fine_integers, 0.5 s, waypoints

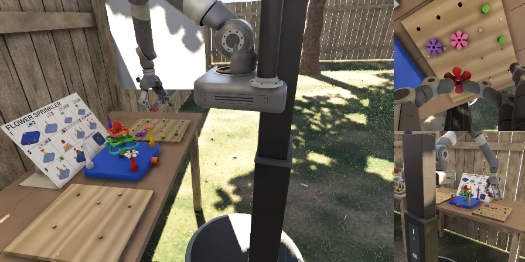R 526 -197 144, 1 0 -100, -35 -94 0, 12, tips 0 -21 158, 30 99 175, 0 15 160, -30 97 175. Base. Camera -104 833 559, 32 -84 -43, -94 -33 -5
52627,-19733,14385,-30918,5511,-120,1210,0,-2060,15797,3034,9866,17484,0,1480,15997,-3034,9683,17546,0,0,0

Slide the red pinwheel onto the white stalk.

55766,-6331,19374,-31364,1062,-10,0,0,-1564,15563,3034,9566,17584,0,765,15570,-3034,9572,17587,-15,1,1
